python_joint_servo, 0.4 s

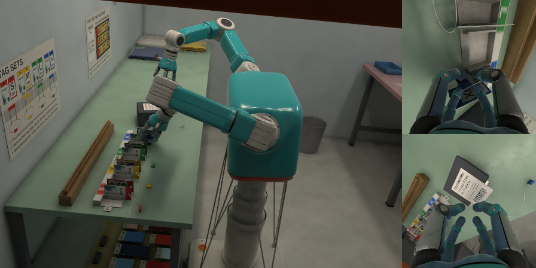R joints 121 90 -103 119 -68 70 47, 431 -304 185, 20 17 -97, -98 0 -20, 24, tips 0 -19 123, 19 0 123, 0 19 123, -19 0 123. L joints 113 20 -99 103 -112 65 157, 456 -52 44, 52 -10 -85, 66 68 33, 21, tips 0 18 122, 16 0 122, 0 -16 122, -16 0 122. Torso joints 315. Base. Camera 227 1302 788, 0 -89 -46, -100 -5 8
right.servo_j([2.115, 1.574, -1.793, 2.079, -1.184, 1.217, 0.823])
right.gripper.move(0.024)
right.move_thumb(0.000, -0.019, 0.123)
right.move_index(0.019, 0.000, 0.123)
right.move_middle(0.000, 0.019, 0.123)
right.move_ring(-0.019, 0.000, 0.123)
left.servo_j([1.970, 0.347, -1.731, 1.789, -1.954, 1.141, 2.736])
left.gripper.move(0.021)
left.move_thumb(0.000, 0.018, 0.122)
left.move_index(0.016, 0.000, 0.122)
left.move_middle(0.000, -0.016, 0.122)
left.move_ring(-0.016, 0.000, 0.122)
torso.move(0.315)
base.move(0.000, 0.000, 0.000)

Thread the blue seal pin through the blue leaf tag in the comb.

right.move_middle(0.000, 0.020, 0.123)
left.servo_j([1.986, 0.353, -1.725, 1.796, -1.938, 1.144, 2.733])
left.gripper.move(0.024)
left.move_thumb(0.000, 0.019, 0.122)
left.move_index(0.018, 0.000, 0.123)
left.move_middle(0.000, -0.019, 0.123)
left.move_ring(-0.019, 0.000, 0.123)
